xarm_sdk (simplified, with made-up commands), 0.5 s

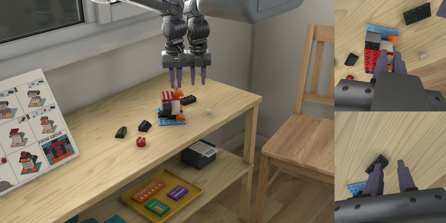R 339 -180 82, 0 0 -100, -71 -71 0, 30. L 331 -43 119, -1 0 -100, -66 -76 0, 14. Base. Camera -604 937 719, 63 -62 -47, -72 -70 -3
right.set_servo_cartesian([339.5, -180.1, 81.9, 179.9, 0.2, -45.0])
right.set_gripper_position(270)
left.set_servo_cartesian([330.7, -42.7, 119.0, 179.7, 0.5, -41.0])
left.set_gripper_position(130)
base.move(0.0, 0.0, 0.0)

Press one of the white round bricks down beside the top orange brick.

left.set_servo_cartesian([329.9, -41.0, 111.6, 179.7, 0.5, -41.0])
left.set_gripper_position(4)
base.move(0.1, -0.1, 0.0)
